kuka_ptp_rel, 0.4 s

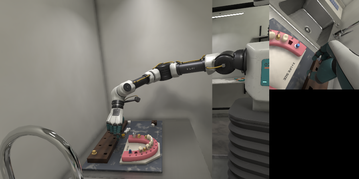R joints -9 85 83 112 -52 -54, 404 -577 110, 5 -6 -100, 83 56 1, 18, tips 15 24 124, 15 69 125, 6 44 74, -10 40 66, -22 39 59. Torso joints 441. Base. Camera 898 -17 486, -74 -64 -19, -64 76 -9

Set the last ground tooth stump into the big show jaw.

PTP_REL {A1 4.04, A2 -5.22, A3 1.02, A4 -17.76, A5 1.99, A6 22.97}
GRIP(17.6)
